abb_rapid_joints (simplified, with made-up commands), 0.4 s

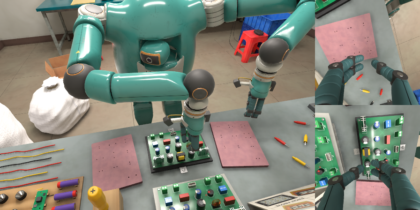R joints 93 27 -66 84 -97 95 77, 469 21 102, -4 -1 -100, -100 3 4, 15, tips 0 -16 145, 12 16 147, -12 15 146. L joints 96 86 -88 126 -88 73 -147, 383 281 107, 0 0 -100, -90 45 0, 17, tips 0 18 145, 12 -16 146, -12 -17 146. Torso joints 457. Base. Camera 808 -127 594, -73 11 -67, 19 98 -4
T_ROB_R: MoveAbsJ [92.8,27.1,-66.1,84.1,-97.5,95.1,76.7], v10, fine, tool0;
T_ROB_R: g_MoveTo 14.6;
T_ROB_R: Set_thumb [0.0,-16.3,145.3];
T_ROB_R: Set_index [11.5,15.8,147.0];
T_ROB_R: Set_middle [-11.5,15.1,146.5];
T_ROB_L: MoveAbsJ [95.9,86.5,-88.3,126.0,-87.6,72.5,-146.8], v10, fine, tool0;
T_ROB_L: g_MoveTo 17.1;
T_ROB_L: Set_thumb [0.0,17.6,145.4];
T_ROB_L: Set_index [11.5,-16.4,146.2];
T_ROB_L: Set_middle [-11.5,-16.9,146.2];
Set_torso [456.9];
Set_base [0.0,0.0,0.0];

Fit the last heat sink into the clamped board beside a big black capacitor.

T_ROB_R: MoveAbsJ [88.4,43.7,-63.4,96.8,-95.4,96.1,72.4], v300, fine, tool0;
T_ROB_R: Set_thumb [0.0,-15.9,145.2];
T_ROB_R: Set_index [11.5,16.0,147.0];
T_ROB_R: Set_middle [-11.5,14.8,146.4];
T_ROB_L: MoveAbsJ [96.0,86.5,-88.3,126.0,-87.6,72.6,-146.8], v10, fine, tool0;
T_ROB_L: Set_thumb [0.0,18.1,145.3];
T_ROB_L: Set_index [11.5,-16.5,146.1];
T_ROB_L: Set_middle [-11.5,-17.0,146.2];
